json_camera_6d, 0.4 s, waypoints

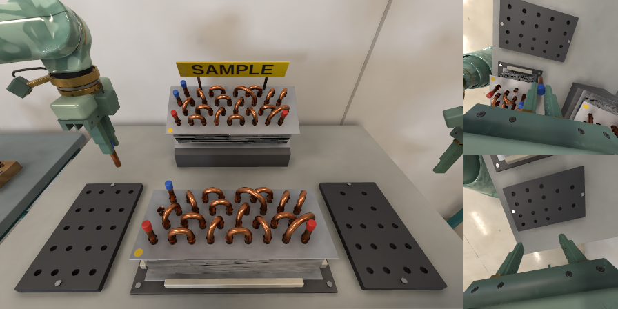R 435 54 402, 0 77 64, -1 -64 77, 70. L -255 -21 435, 0 75 66, -1 -66 75, 14. Base. Head 0 41. Camera 525, 0 -76 -65
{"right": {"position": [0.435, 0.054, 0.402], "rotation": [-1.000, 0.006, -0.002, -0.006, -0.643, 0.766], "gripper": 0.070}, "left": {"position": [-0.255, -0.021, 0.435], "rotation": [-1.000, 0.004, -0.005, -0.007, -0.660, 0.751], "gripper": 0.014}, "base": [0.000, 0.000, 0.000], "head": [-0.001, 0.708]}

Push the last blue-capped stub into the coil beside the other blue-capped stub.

{"right": {"position": [0.436, 0.054, 0.402], "rotation": [-1.000, 0.006, -0.002, -0.006, -0.643, 0.766], "gripper": 0.070}, "left": {"position": [-0.163, 0.022, 0.385], "rotation": [-1.000, 0.005, -0.004, -0.006, -0.653, 0.757], "gripper": 0.000}, "base": [0.000, 0.000, 0.000], "head": [0.000, 0.709]}
